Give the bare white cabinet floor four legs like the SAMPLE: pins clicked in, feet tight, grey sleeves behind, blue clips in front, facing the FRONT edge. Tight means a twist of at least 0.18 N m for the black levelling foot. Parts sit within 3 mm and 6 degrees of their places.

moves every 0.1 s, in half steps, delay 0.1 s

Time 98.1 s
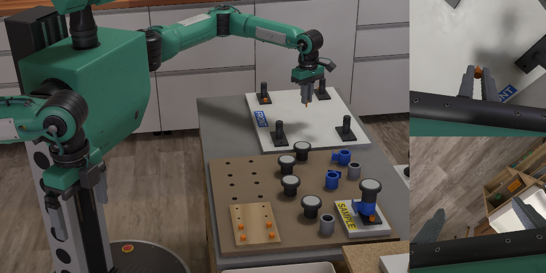C529 R434657456500600500546500589110e343613473 L581709684499600499417499445013e509651743

L549506601e494494506
L549508601e502496501
L551508602e504500497
L550512599e511502492
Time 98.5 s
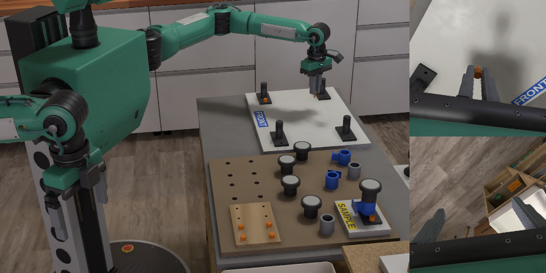C529 R434657456500600500546500589110e343613473 L592711706499600499417499445013e507651745

L549514598
L546516590
L540518580504500497500
L530520558
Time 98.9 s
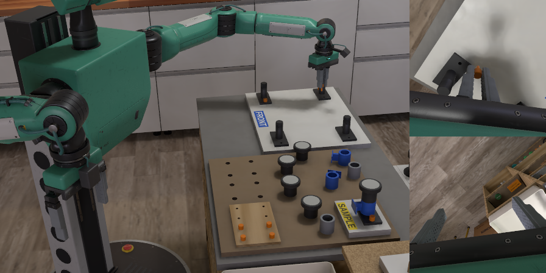C529 R434657456500600500546500589110e343613473 L602714727499600499417499444013e510652742

L518522538
L508512518
L503502504
hold
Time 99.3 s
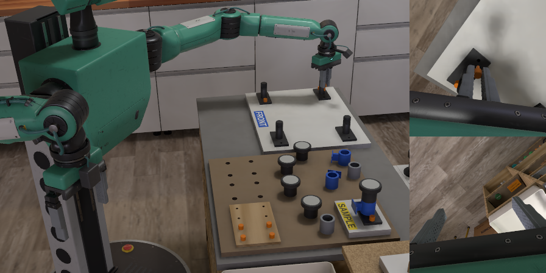C529 R434657456499600500546500589110e343613473 L606718734500600500417500445013e513653739

hold
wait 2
L497498498
L497498496
hold
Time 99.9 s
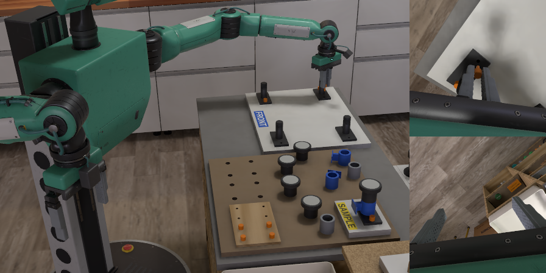C529 R434657456499600500546500589110e343613473 L606718734500600500417500444013e513653739

hold
hold
L496512500
L493526501
L495528502
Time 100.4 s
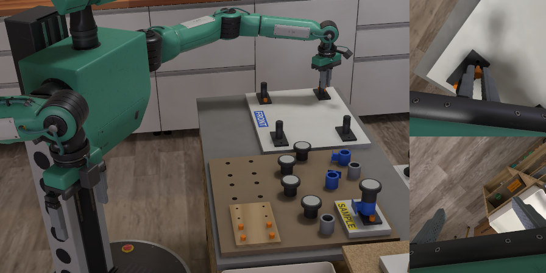C529 R434657456499600500546500589110e343613473 L606719734500600500417500444013e513653739

L497522501
L498518499
L498514499
L498512499
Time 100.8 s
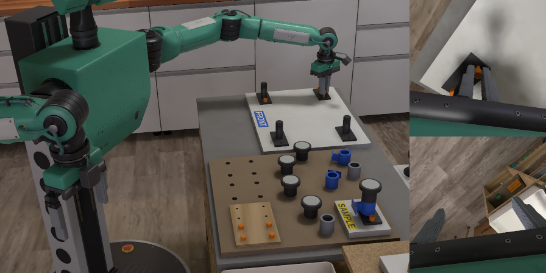C529 R434657456499600500546500589110e343613473 L605725734500600500417500444013e513655739

L498512499
hold
L497506498
hold
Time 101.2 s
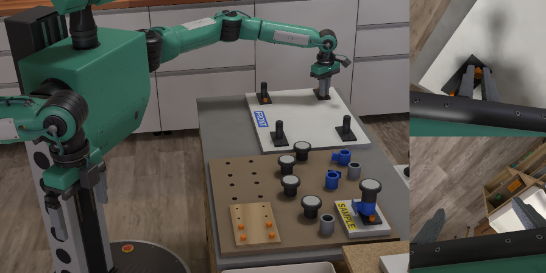C529 R434657456499600500546500589110e343613473 L605727734501600501417501444013e513655739

hold
L497500498499500502511
L497498498
hold
L497492501
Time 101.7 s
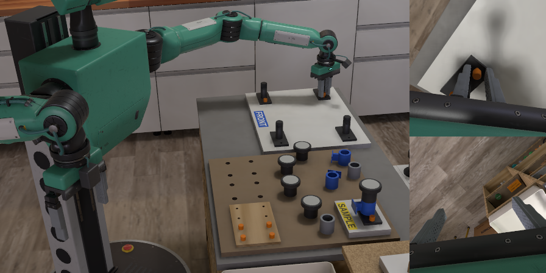C529 R434657456499600500546500589110e343613473 L605727734500600500417500445024e514655738

L498476499
L498462499
L498472499
L497488501
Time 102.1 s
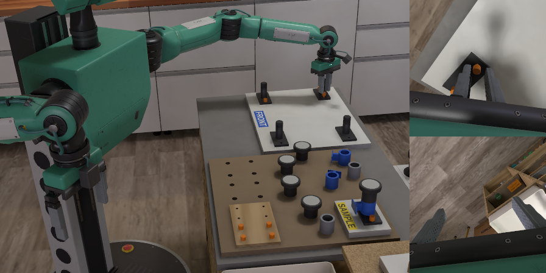C529 R434657456499600500546500589110e343613473 L605722734500600500417500444024e513654739

hold
hold
L498498499500500500477
L498498499
hold
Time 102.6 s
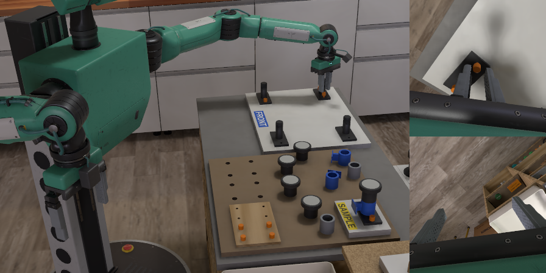C529 R434657456499600500546500589110e343613473 L605722734500600500417500444014e513654739

hold
L497500501
L497506501
L500514500
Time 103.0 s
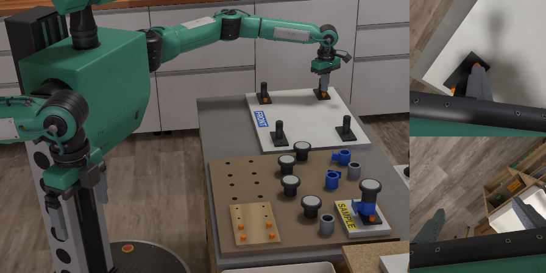C529 R434657456499600500546500589110e343613473 L605722734500600500417500444000e513654739

L500522500
L497524501
L496530503500500500500
L496538503
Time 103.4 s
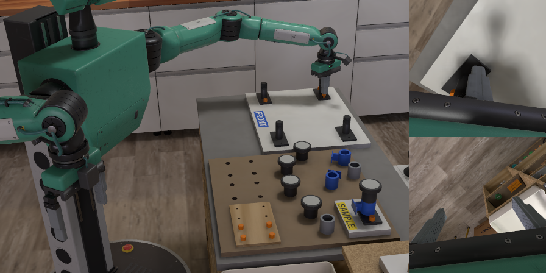C529 R434657456500600500546500589110e343613473 L606725733501600500417501444000e514655738

L496536503
L496526503
L495508504
L495490504
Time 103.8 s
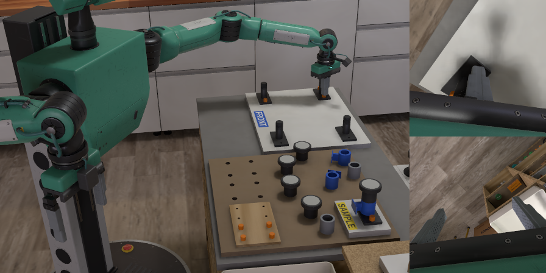C529 R434657456500600500546500589110e343613473 L606726733501600500417501444000e514656738

L495486504
hold
hold
hold
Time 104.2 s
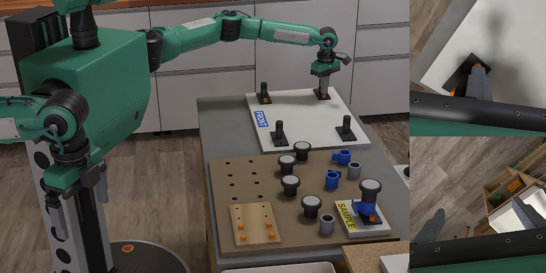C529 R434657456500600500546500589110e343613473 L605724734500600500417500444000e513655739

L494482485500500500534
L487468470
L477464443
L469468421
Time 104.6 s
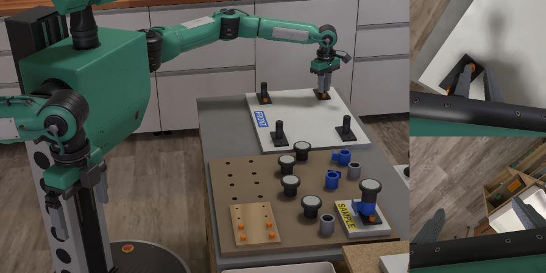C529 R434657456499600500546500589110e343613473 L604720729500600500417500444032e512654740

L463474406
L460478400e497490505
L459482397e500490500
L458484399
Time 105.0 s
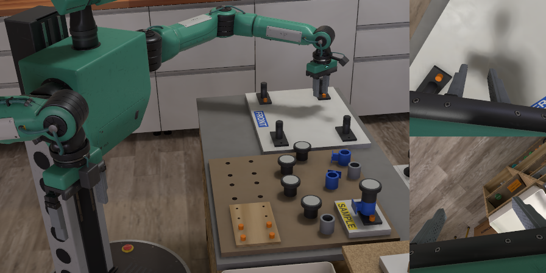C529 R434657456499600500546500589110e343613473 L596715709500600501417501444034e509652742

L458488399
L459490397
L460492395
L459492397497500501500
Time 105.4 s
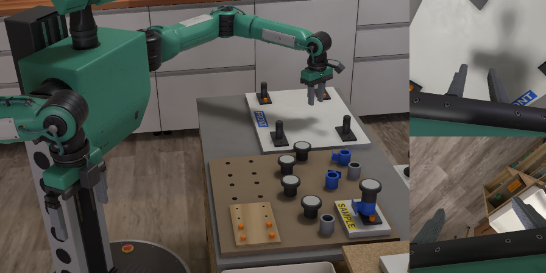C529 R434657456499600500546500589110e343613473 L587713686501600501417501444034e511652741

L459492397
L458492399e536498465
L458494399
L461494398
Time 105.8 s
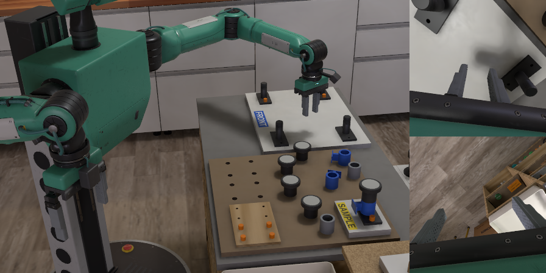C529 R434657456499600500546500589110e343613473 L579712664501600500417501444034e517652735

L461496398
L459498397
L458498399
L460498400499500502500
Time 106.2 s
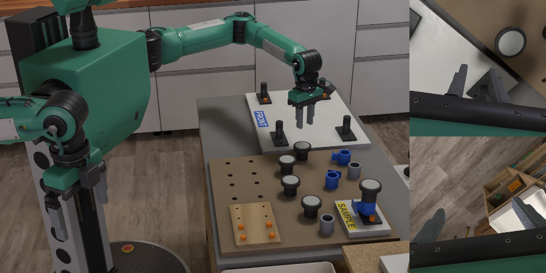C529 R434657456499600500546500589110e343613473 L570711641501600500417501444034e525653725

L460498400e542502429
L460500400e540500424
L458500399e538504420
L458502399e535504416
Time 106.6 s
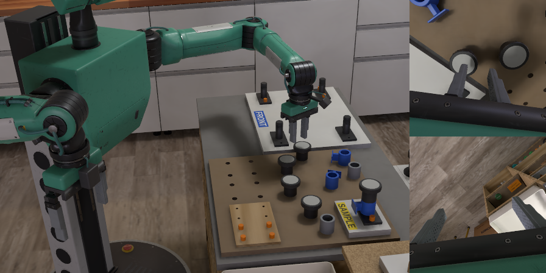C529 R434657456499600500546500589110e343613473 L562711618500600500417500444034e534654710

L460500400
L460500400
L460500400
L460504400
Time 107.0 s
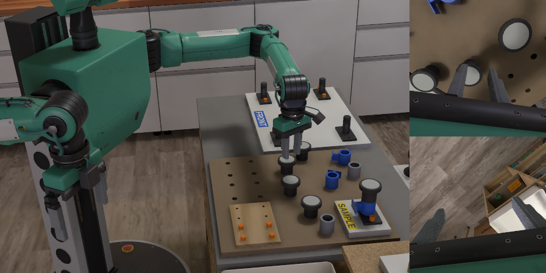C529 R434657456499600500546500589110e343614473 L553712596500600500417500444034e541655691

L461504401
L460504400
L460506400
L460506400
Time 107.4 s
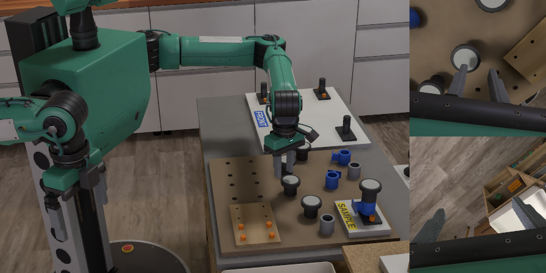C529 R434657456499600500546500589110e343614473 L545713573500600500417500444034e544657669

L461508401
L460510402
L463512411
L469514421
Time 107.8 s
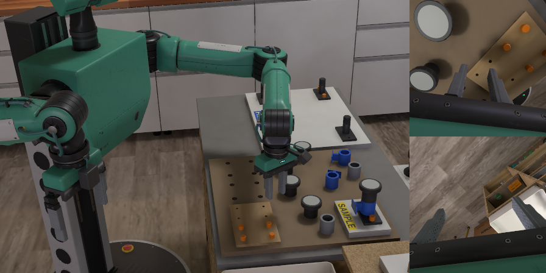C529 R434657456499600500546500589110e343614473 L536715551500600500417500444034e542659647

L477516439
L483514461
L491508483
L497502496
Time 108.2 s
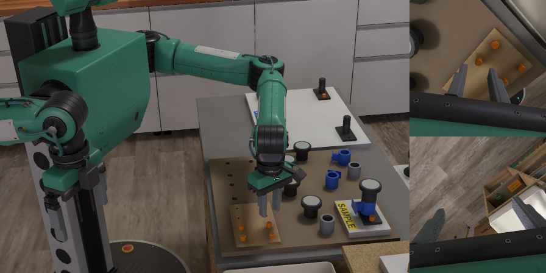C529 R434657456500600500546500589110e343614473 L532719539500600500417500444034e538661633

hold
hold
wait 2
L500498504
L501498507
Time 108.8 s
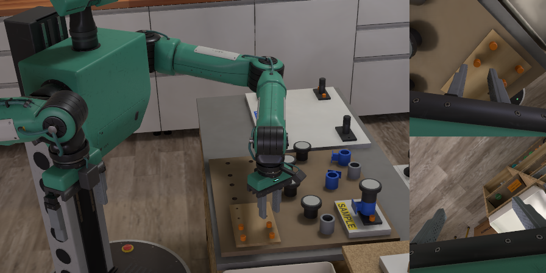C529 R434657456500600500546500589110e343614473 L532719539500600500417500444034e538661632

hold
hold
hold
L497512501
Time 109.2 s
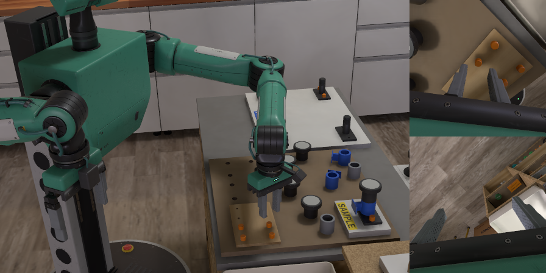C529 R434657456500600500546500589110e343614473 L532719539500600500417500444034e538661633

L497528501
L497536501
L497534501
L498526503
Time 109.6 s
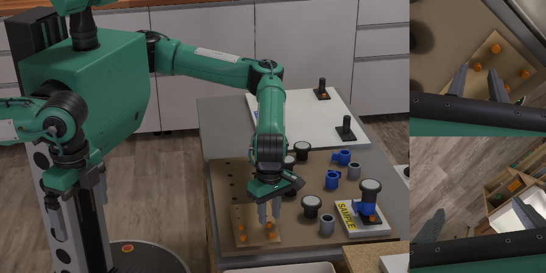C529 R434657456500600500546500589110e343614473 L532725539500600500417500444034e537664632

L498518503
L501508503
L499502502
L499498502
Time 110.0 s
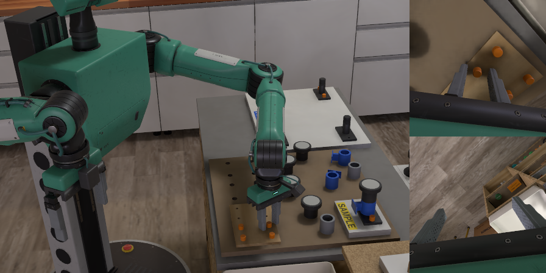C529 R434657456500600500546500589110e343614473 L532729539500600500417500444034e537666632

hold
L501498503500500500466
hold
hold
hold
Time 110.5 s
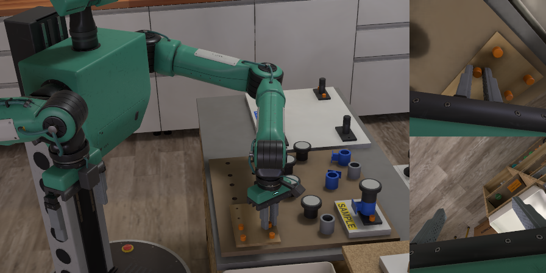C529 R434657456500600500546500589110e343614473 L532729539500600500417500444013e537666632

L499494502
L499476502
L500452504e504470497
L508430518
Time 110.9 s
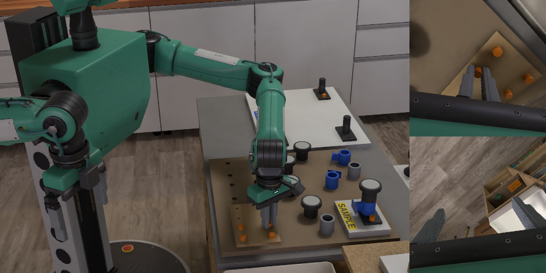C529 R434657456500600500546500589110e343614473 L532727539500600500417500444013e537665632

L518420533
L530424553
L541432571
L548442582
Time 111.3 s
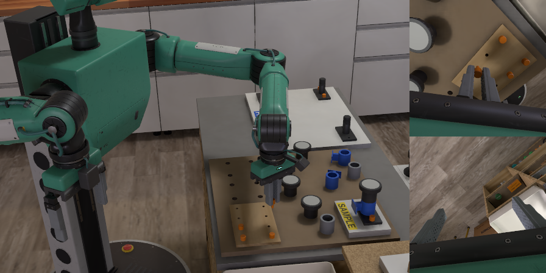C529 R434657456500600500546500589110e343613473 L535712545500600500417500444013e540656639

L550452587
L551462590
L552468591
L554474592
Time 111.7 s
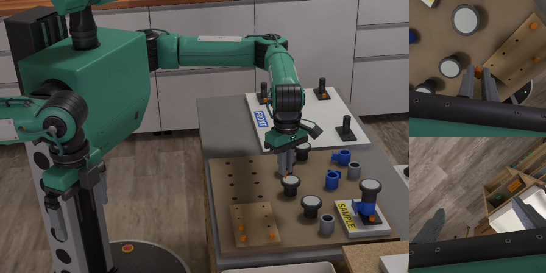C529 R434657456500600500546500589110e343613473 L546701564500600499417500444013e544651657

L554478592
L555482595
L555486595
L555490595
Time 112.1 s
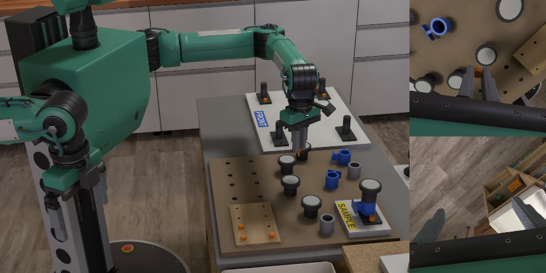C529 R434657456500600500546500589110e343614473 L558696584500600500417500444013e544649676

L555492595
L557494596
L557496596e483496564
L555498595e479492559
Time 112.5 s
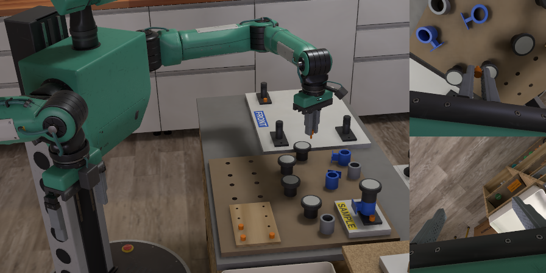C529 R434657456500600500546500589110e343614473 L570695604500600500417500444013e541649692

L555500595
L556500597
L555498595
L555498595501500498500
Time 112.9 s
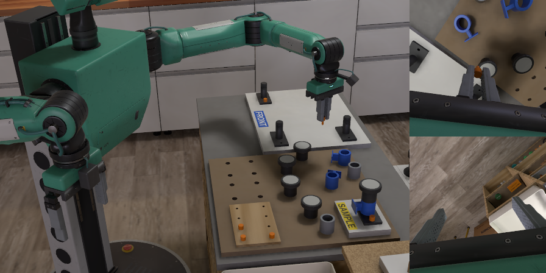C529 R434657456500600500546500589110e343614473 L583695625499600500417499444013e536648706

L555498595
L555500595
L555500595
L555498595
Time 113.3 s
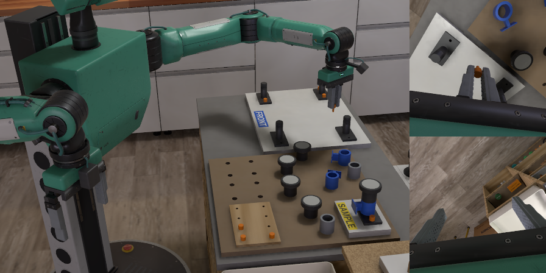C529 R434657456500600500546500589110e343614473 L595695645500600500417500444013e532649714

L552502591
L544532577
L534562558e498512503
L521580537
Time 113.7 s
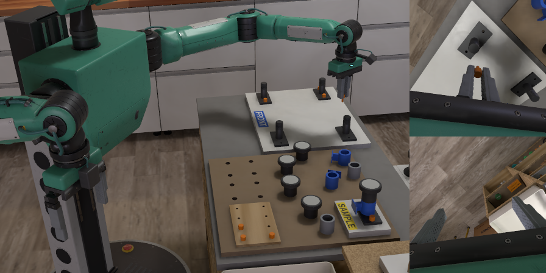C529 R434657456500600500546500589110e343613473 L606698664499600500417499444013e530650718

L510580519
L502568508
L499546502
L497522501
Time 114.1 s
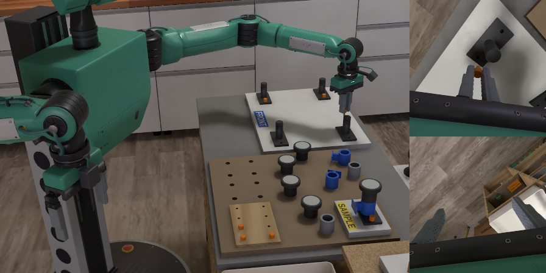C529 R434657456499600500546500589110e343613473 L610715670499600500417500445013e530654718

L497506501
hold
hold
hold
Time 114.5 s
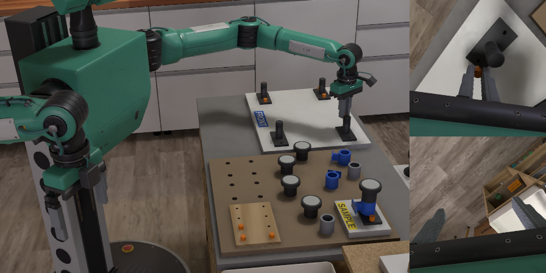C529 R434657456500600500546500589110e343613473 L610718670500600500417500444013e530656718

hold
L497498498
hold
L498498499
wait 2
L497508501
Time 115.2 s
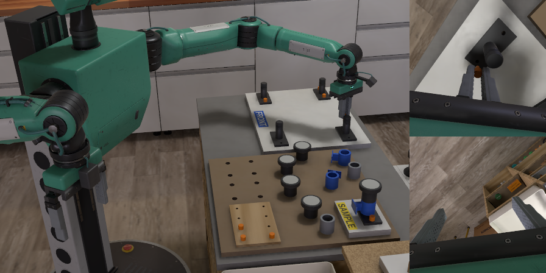C529 R434657456499600500546500589110e343613473 L610718669500600500417500444013e530656718

L497520501
L499524502
L499522502
L497522501
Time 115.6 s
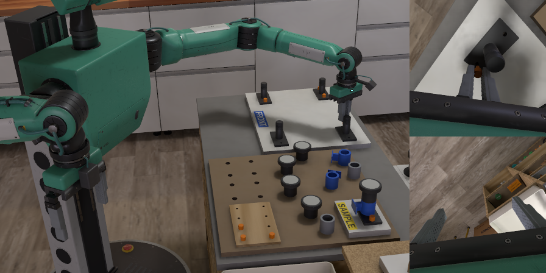C529 R434657456499600500546500589110e343613473 L610721669500600500417500444013e530657718

L497520501
L497520501
L497524501
L497528501
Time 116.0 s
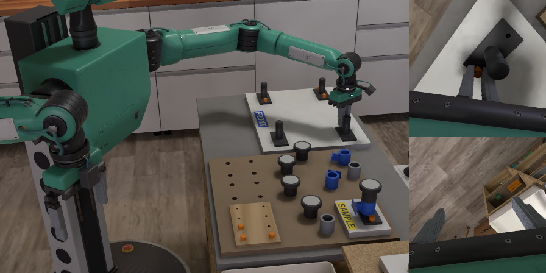C529 R434657456500600500546500589110e343613473 L609725669500600500417500444013e530658717

L498526499
hold
L497522501
L497512501
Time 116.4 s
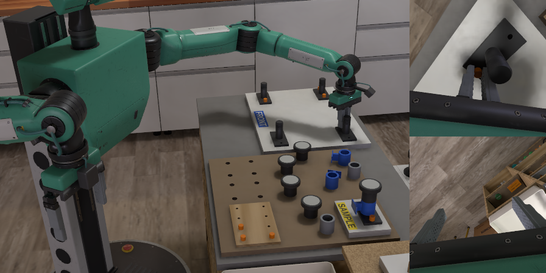C529 R434657456500600500546500589110e343613473 L610727669501600500417501444013e530659717

L497502501
L497498501
hold
hold
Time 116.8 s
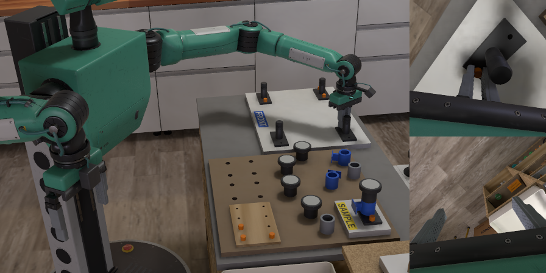C529 R434657456499600500546500589110e343613473 L610727669500600500417500444013e530659717

hold
L498502499
L498508499
L497518501
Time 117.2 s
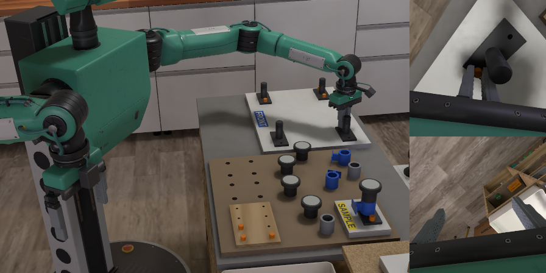C529 R434657456500600500546500589110e343613473 L610727669500600500417500444013e530659717

L497530501
L497532501
L497528501
L496512503
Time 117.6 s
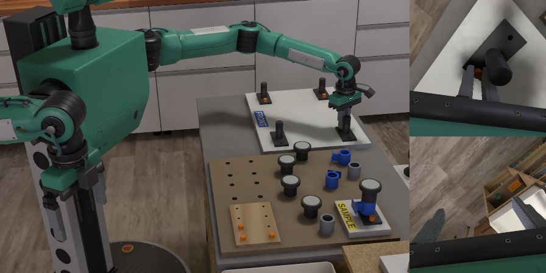C529 R434657456500600500546500589110e343613473 L610728669501600500417501444013e530660717

L497494501
L497490501
hold
hold
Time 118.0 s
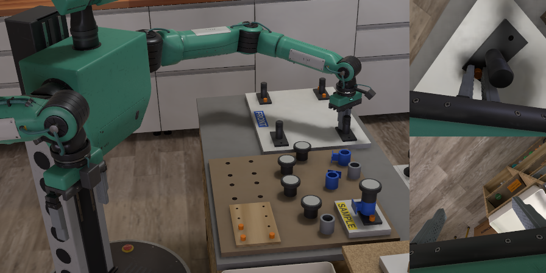C529 R435657456499600500546500589110e343613473 L610729669500600500417500444013e530660717

hold
L497494501500500500521
L497496501
hold
L497496501
